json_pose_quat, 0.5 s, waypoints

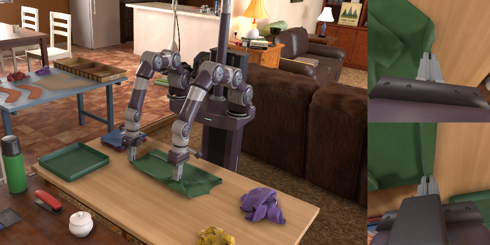R 484 -155 841, 7 0 -100, 100 -1 7, 5. L 533 160 885, 8 1 -100, 100 -2 8, 4. Base. Camera 1587 902 1711, -76 -52 -40, -58 81 5
{"right": {"position": [0.484, -0.155, 0.841], "rotation": [0.023, 0.710, 0.703, 0.026], "gripper": 0.005}, "left": {"position": [0.533, 0.160, 0.885], "rotation": [0.026, 0.715, 0.698, 0.031], "gripper": 0.004}, "base": [0.000, 0.000, 0.000]}

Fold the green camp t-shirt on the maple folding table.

{"right": {"position": [0.466, -0.155, 0.844], "rotation": [0.032, 0.710, 0.702, 0.036], "gripper": 0.007}, "left": {"position": [0.484, 0.160, 0.889], "rotation": [0.033, 0.715, 0.698, 0.039], "gripper": 0.002}}
